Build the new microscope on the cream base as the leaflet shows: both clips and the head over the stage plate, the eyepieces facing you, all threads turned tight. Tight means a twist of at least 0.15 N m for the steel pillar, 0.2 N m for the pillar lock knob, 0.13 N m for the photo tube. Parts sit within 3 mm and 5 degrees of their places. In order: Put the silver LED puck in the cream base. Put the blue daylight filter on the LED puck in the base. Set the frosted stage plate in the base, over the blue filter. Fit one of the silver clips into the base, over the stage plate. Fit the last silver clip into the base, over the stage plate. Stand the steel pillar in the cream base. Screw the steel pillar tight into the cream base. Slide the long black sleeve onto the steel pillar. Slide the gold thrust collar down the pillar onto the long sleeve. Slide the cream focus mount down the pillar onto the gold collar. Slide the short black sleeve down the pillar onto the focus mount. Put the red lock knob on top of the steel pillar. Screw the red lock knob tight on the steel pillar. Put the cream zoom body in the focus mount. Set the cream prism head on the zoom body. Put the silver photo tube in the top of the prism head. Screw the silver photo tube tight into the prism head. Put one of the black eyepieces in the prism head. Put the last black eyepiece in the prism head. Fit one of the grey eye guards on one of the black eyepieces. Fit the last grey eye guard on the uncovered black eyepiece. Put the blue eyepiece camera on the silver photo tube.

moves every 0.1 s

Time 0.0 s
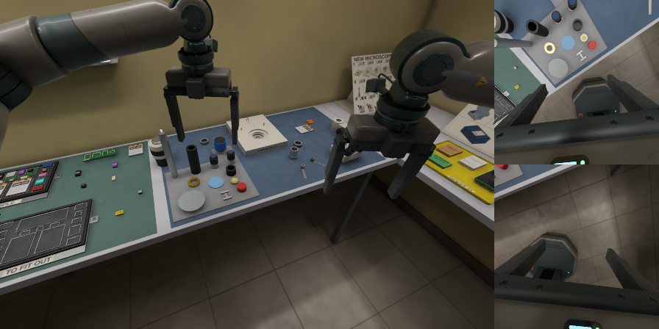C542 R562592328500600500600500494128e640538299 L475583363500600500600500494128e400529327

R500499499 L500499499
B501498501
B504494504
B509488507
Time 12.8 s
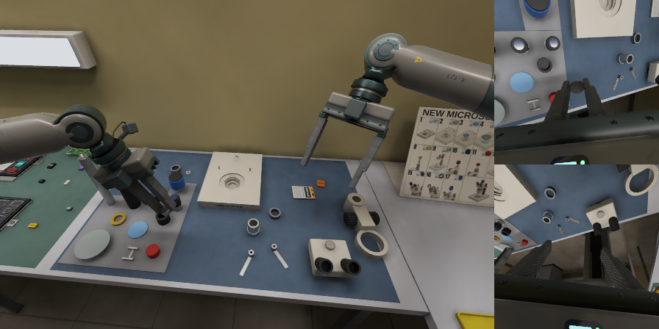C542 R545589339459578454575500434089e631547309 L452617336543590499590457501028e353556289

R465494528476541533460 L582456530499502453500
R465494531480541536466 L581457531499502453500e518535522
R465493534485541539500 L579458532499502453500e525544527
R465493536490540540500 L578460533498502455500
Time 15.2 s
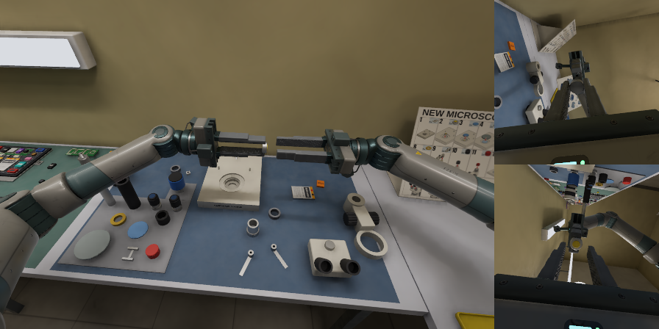C542 R519586361400500506494500400045e642588292 L512586363600500494500400500028e382598310

R478501501
R480500501
R487500500
hold
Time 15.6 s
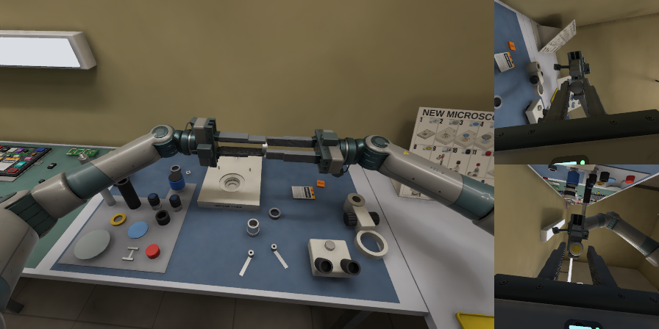C542 R513586362400500506494500400045e639589295 L512587363600500494500400500028e382598310

hold
hold
R500499499500500501460
R500499499500500501460
R500499499500500500463
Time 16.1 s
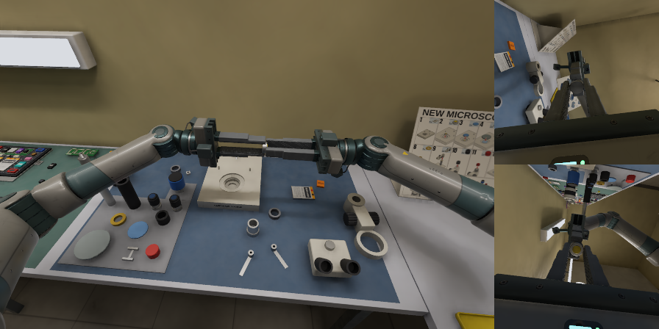C542 R513586362400500507493500400028e638590295 L512587363600500494500400500028e382598310

hold
hold
hold
L500499500500500500522
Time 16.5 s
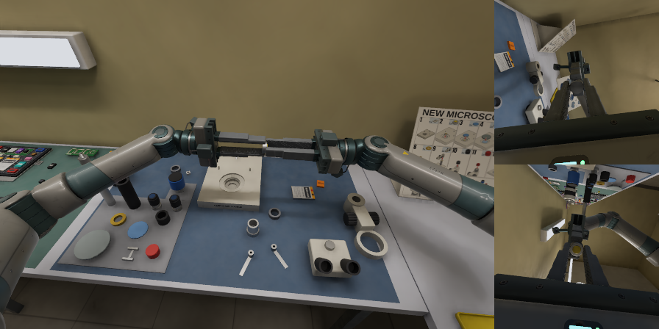C542 R513586362400500507493500400028e638590295 L512586363600500494500400500028e382598310

hold
hold
hold
L490499499e498506495
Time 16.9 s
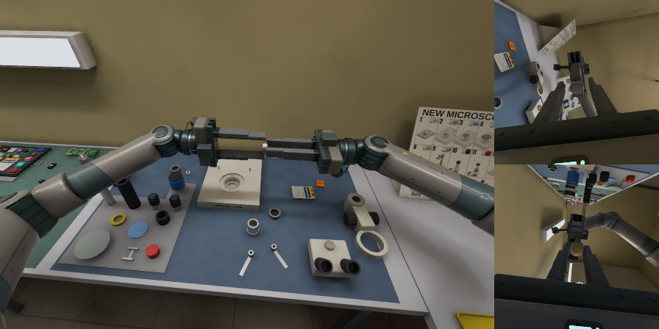C542 R513586362400500506494500400028e638590295 L512586363600500494500400500050e383598310

L471499501e491510487
R499504500505499493500e500485506 L450504501500496505500e474505475
R497512503515498481500e501462514 L434513499501490515500e451481465
R492521506524495468500e496440526 L426523494500483525500e436453458
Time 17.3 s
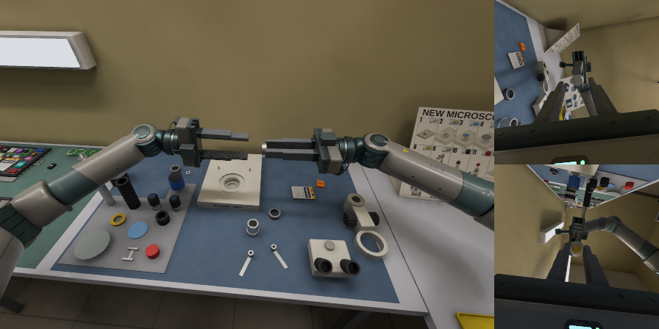C542 R512588362400507506495507400028e639585297 L498589363600507498507400500050e374598302

R485529511530492459500 L424531490499479533500e431431454
R480533514530488457500 L426537486495476537524
R479533517528485458500 L430539484492476538500
R478533519525483459500 L432539482489475538500
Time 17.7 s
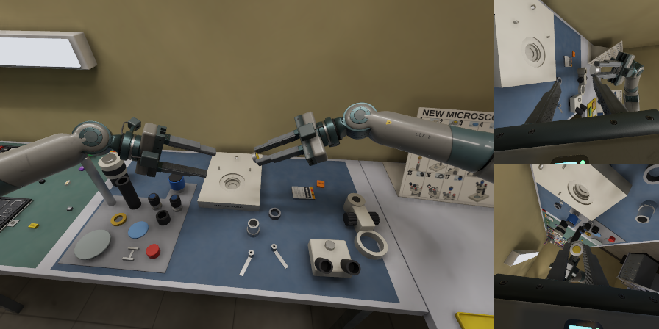C542 R506599367414550504519539410028e630562310 L473601358586547522545412513074e353574286

R476535520523479459500 L430542480486473539500
R473538521522475457500e412447546 L426544478482471540500
R472541521519470456500 L424546475478470539500
R472543520516467456500 L425547472475471537500
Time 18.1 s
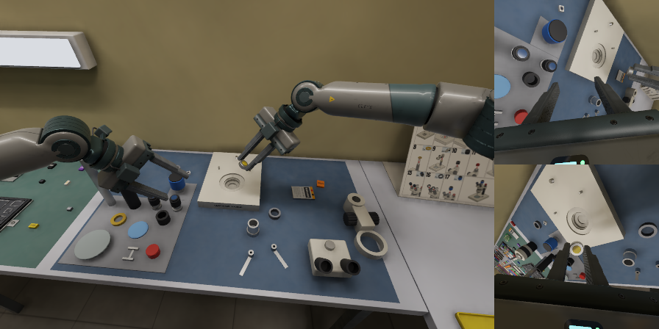C542 R497613374447585502564541435028e602543325 L448616350546584530569445548074e348564280

R474546518510466458500 L429548469474473533500
R477546516506468461500 L435547468474476528500
R483543511503475470500 L449544472478480521500
R489538505502483481500 L463539477482486515500
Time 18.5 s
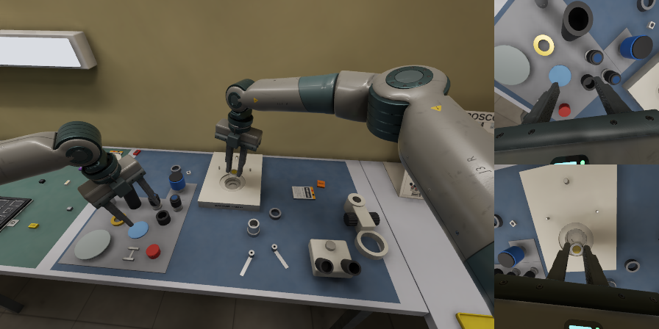C542 R489628380492600500595508469028e563542332 L425633339508599510561487578074e351565283

R495525500501491491500 L480526486489492509500
R499512499 L493512493
R500503498
L501500498500500501500
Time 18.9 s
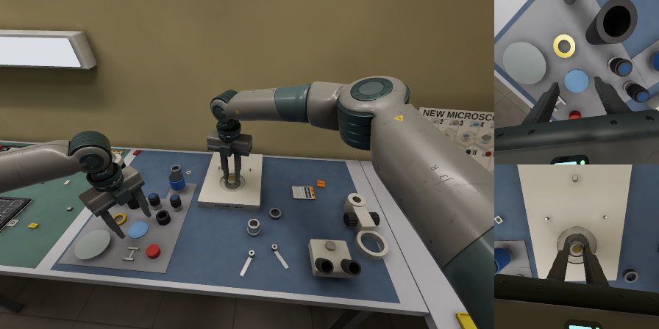C542 R487635381500600501597500477028e555546332 L420640336501600500555500583074e352567285

hold
hold
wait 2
L502498499
R502498499 L502497499
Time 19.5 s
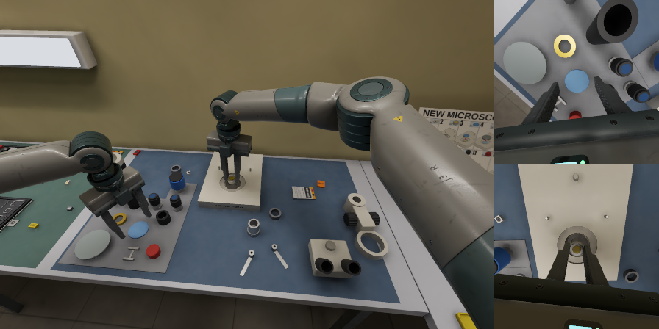C542 R487635381500600500597500477028e555546332 L420640336500600500555500583074e352567285

hold
hold
hold
hold
R501508499
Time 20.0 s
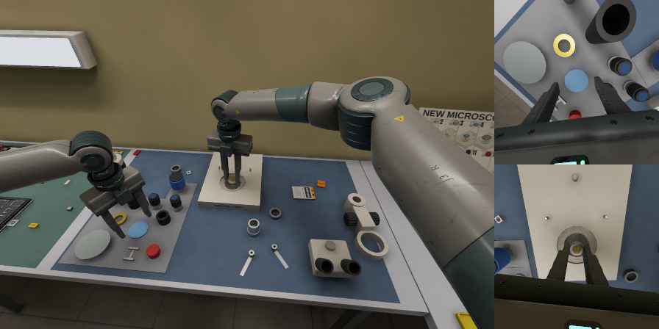C542 R488635381500600500597500477028e555546332 L420639336500600500555500583074e352567285

R501516499
R501519499
R501515499500500500500
R501509499
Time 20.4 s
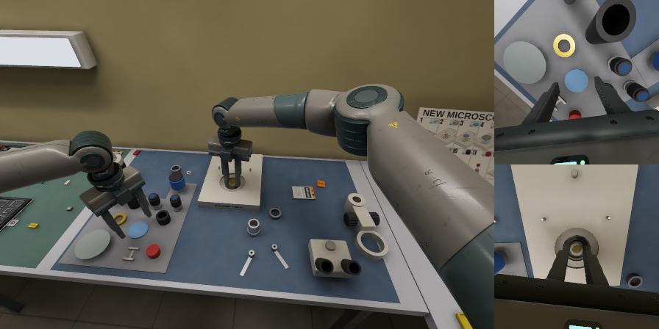C542 R488641381500600500597500477028e555550332 L420640336500600500555500583074e352567285

hold
hold
hold
R501499499500500500510
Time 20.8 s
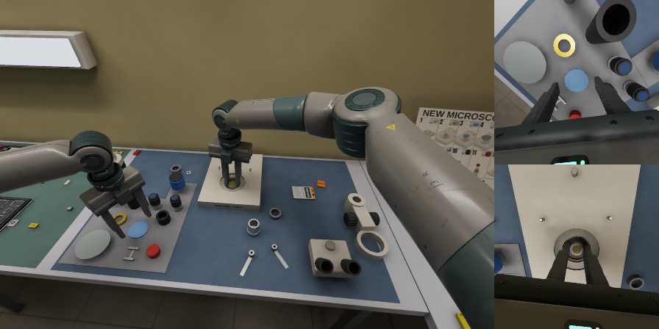C542 R488642381500600500597500477028e554551332 L420639336500600500555500583074e352567285

R501499499500500500504
hold
hold
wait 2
L501506499
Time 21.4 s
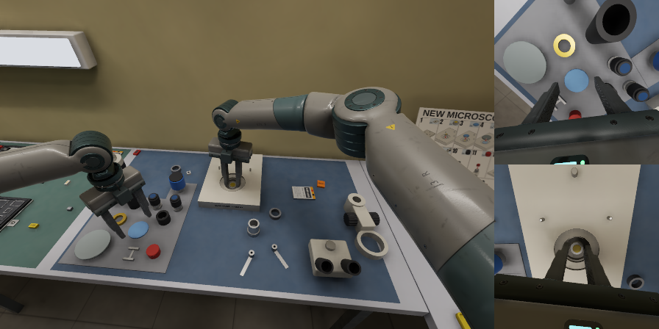C542 R488642381500600500597500477032e554551332 L420640336500600500555500583074e352567285

L501512499
L501517499
L501516499e502504502
L501511499
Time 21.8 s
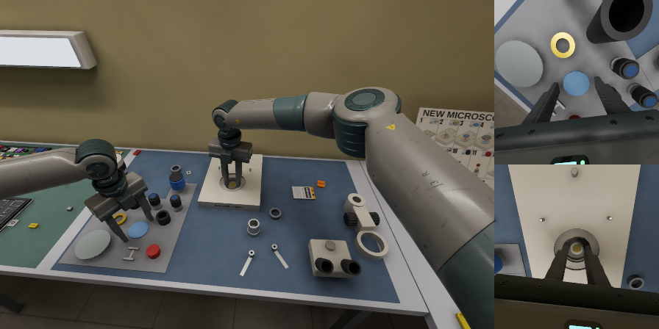C542 R488642381500600500597500477032e554551332 L420646336500600500555500583074e352569285

hold
hold
hold
L501498499500500500460
L501498499500500500460
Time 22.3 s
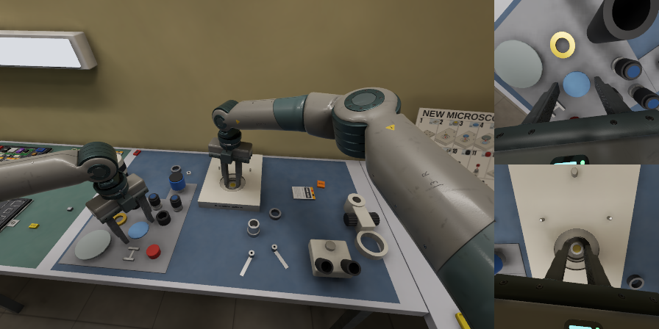C542 R488642381500600500597500477032e554551332 L420646336500600500555500583066e352569286

L500499499500500500460
L500499499500500500490
L500499499500500500490
L501499499500500500490
hold
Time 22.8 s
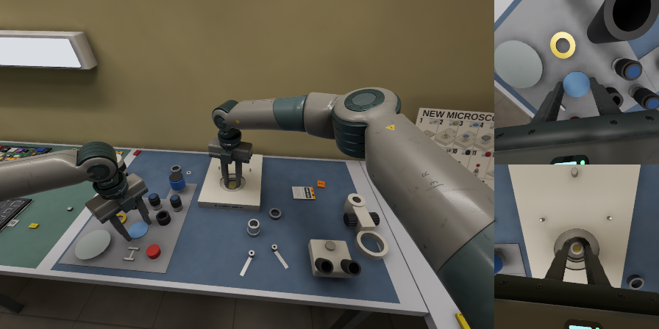C542 R488642381500600500597500477032e554551332 L420646336500600500555500583056e352569285

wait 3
R503483497 L501480500
R507468495 L503461501500502500500
R522453486500499500500e527466498 L515445508501508501500
R539451477e546460495 L530444515501514502500
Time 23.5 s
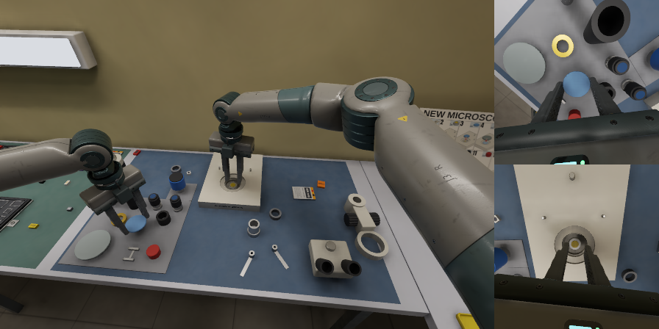C542 R490634379500600500597500477032e559545332 L422636337500600501558499582056e353566286

R553456469500498500500e561459491 L547454527501521502500
R561463465499497500528e569464486 L559466535501525502500
R565467462499497500500e570469482 L566479540502528502500e555492561
R566470461499497500500e570474478 L568488541503530502500
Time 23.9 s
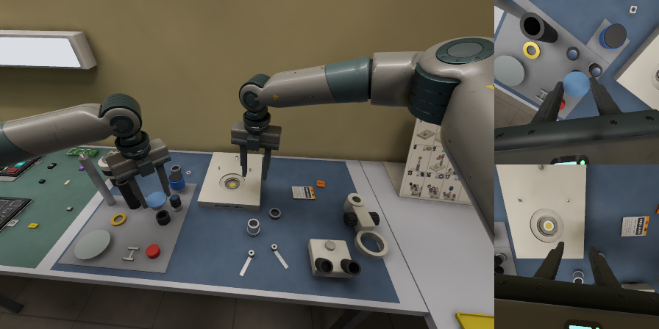C542 R509620369500600501598500480060e582530328 L439623348498600501578500562056e367562306

R566472460499497500500e569476473 L569495541504531502500
R567474460499496500500 L570500542504531501500
R568475459 L570506542504531500500
R568477459498497500500 L569511542504530500500
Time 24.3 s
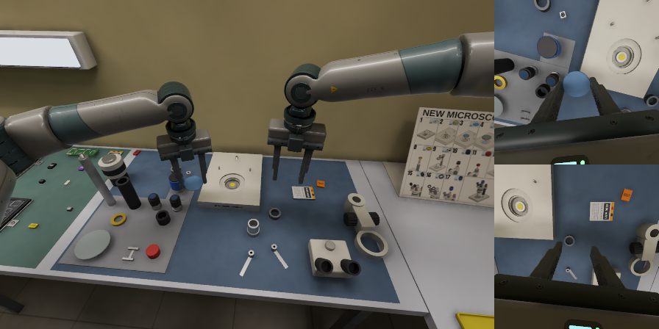C542 R533611356499600501599501484060e607522318 L463622364498600505596501529056e388561324

R568478459499497499500e564491457 L567518541504527500500
R568479459499496499500e562494453 L562524539504524500500
R569480459499496499500e560497449 L546531530503518499500
R569481459499496500500e559502444 L528533520503512499500
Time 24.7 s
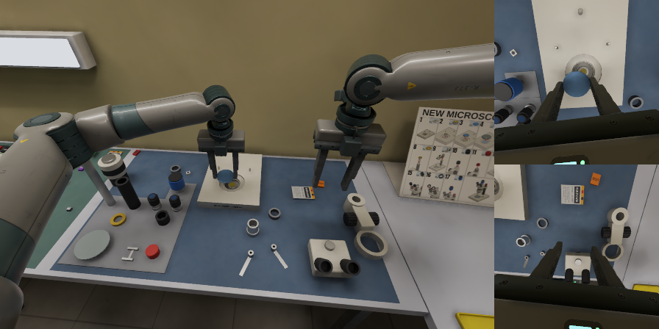C542 R556603343500600501599501488060e630519302 L484630378500600508600501499056e408565334

R568482459499497500500e556506441 L512525510502506499500
R567483459499497499500e552511439
R564485461e547515440
R560489464499498499500e540518443
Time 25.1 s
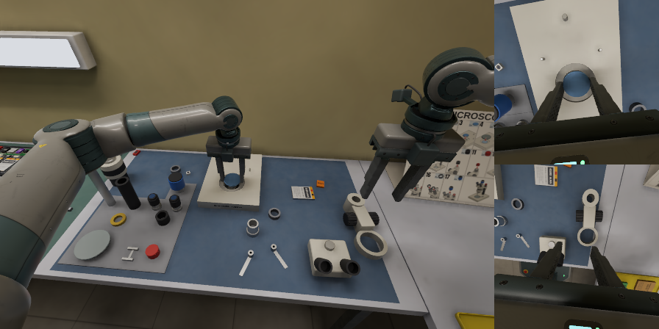C542 R580597330499600501600501492060e650522280 L487636381501599510600500494056e411569334

R550493470e530517452 L499500499
R538498477
R522500486499499499500
R510500494
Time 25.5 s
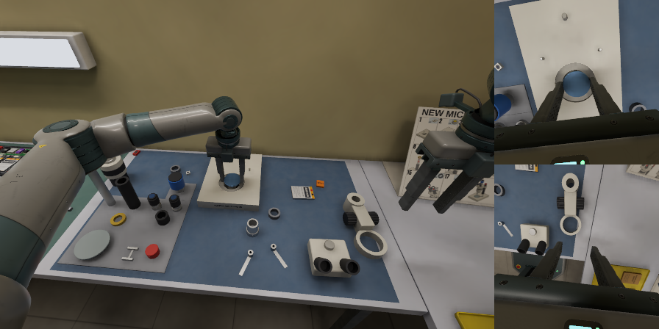C542 R595596322499600501600501493060e659528265 L487636381501599510600500494056e411569335

hold
hold
hold
hold
hold
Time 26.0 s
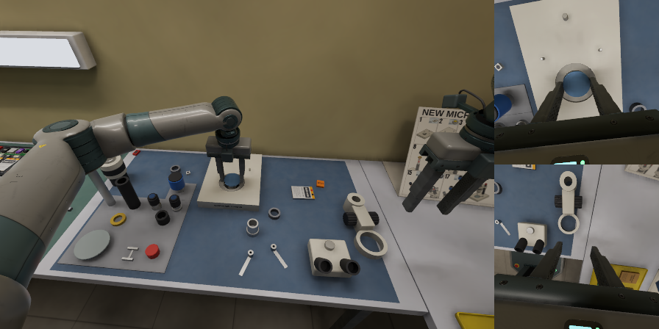C542 R596596321500600500600500494060e660528265 L487636381501599510600500494056e411569334

R498499499 L498499499
R497498499
L497499499
hold
hold
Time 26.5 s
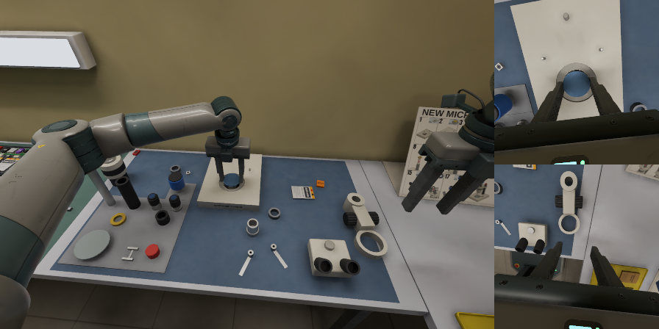C542 R596596321500600500600500494060e659528265 L487636381501599510600500494056e411569334

hold
L499503500
L499506500
L499509500
L500508500
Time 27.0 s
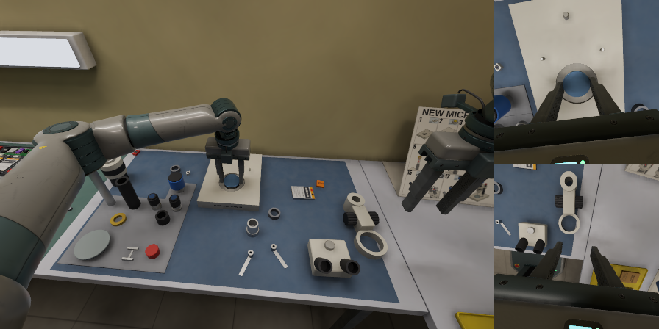C542 R596596321500600500600500494060e659528265 L487638381501599510600500494056e411570334

L499506499
hold
L499500498
L499499498
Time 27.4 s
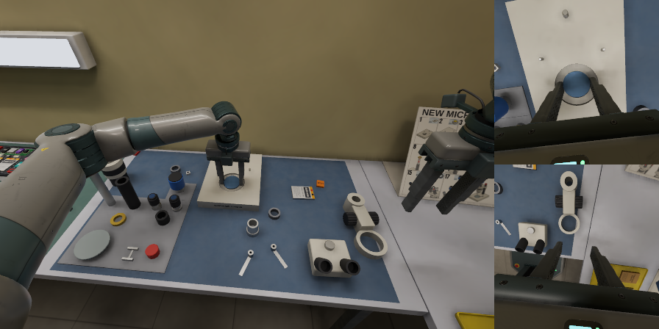C542 R596596321500600500600500494060e659528265 L487640381501599510600500494056e411571334

L499499498497500500500
L499500499494500501500
L499501499492500501500
L500501499492500501500
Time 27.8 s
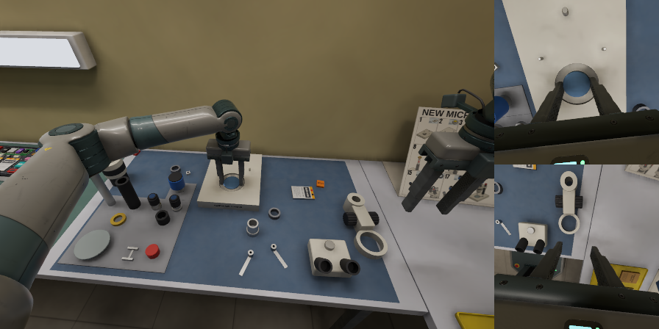C542 R596596321500600500600500494060e659528265 L486640381500600504600500494056e413571335

hold
L499500499498500500510
L499500499500500500506
R499499499
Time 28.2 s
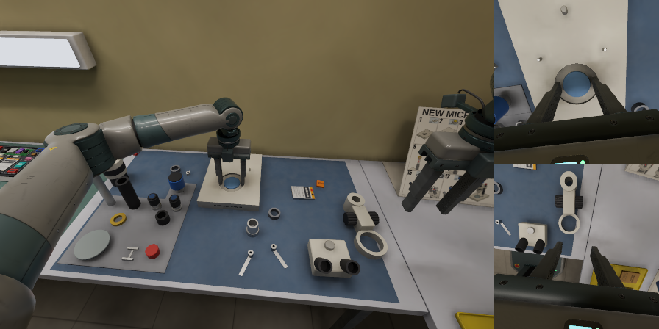C542 R596596321500600500600500494060e659528265 L487640381500600500600500494062e414571335

hold
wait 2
L499495500
L499492500
L500491500e502494501
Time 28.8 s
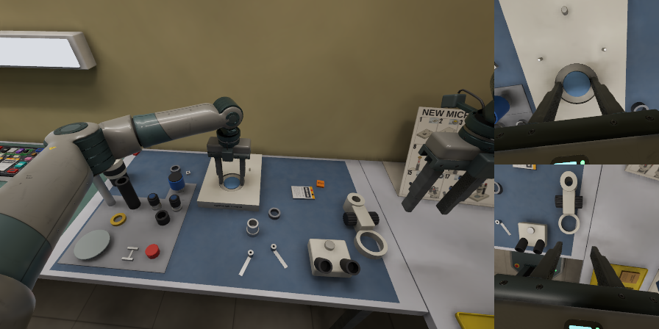C542 R596596321500600500600500494060e659528265 L486639381500600500600500494062e414571335

Le502495501
hold
hold
hold
L499499499500500500460
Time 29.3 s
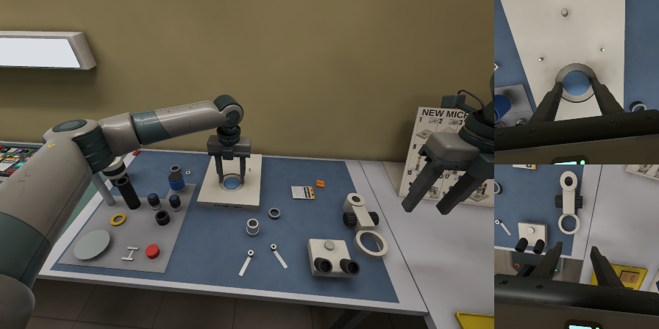C542 R596596321500600500600500494060e659528265 L487638381500600500600500494062e414569335

L499499499500500500460
L499499499500500500460
L499499499500500500488
hold
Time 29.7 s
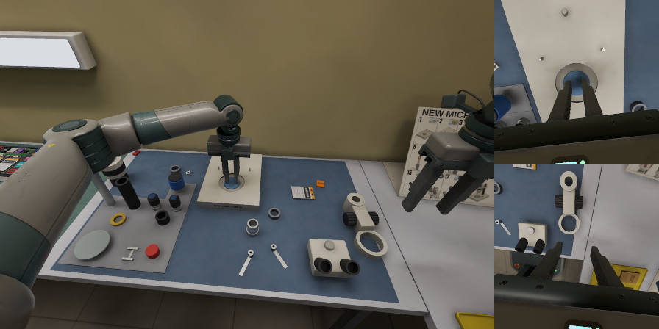C542 R596596321500600500600500494060e659528265 L487638381500600500600500494020e415569336

L499502500
L499505500
L499508499
L499508499
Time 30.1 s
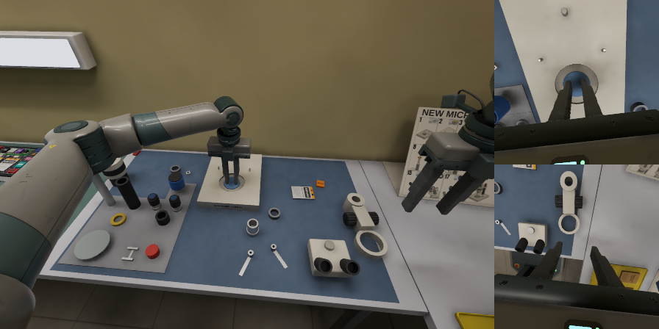C542 R596596321500600500600500494060e659528265 L487640381500600500600500494020e415570335

hold
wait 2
R499499500
hold
hold
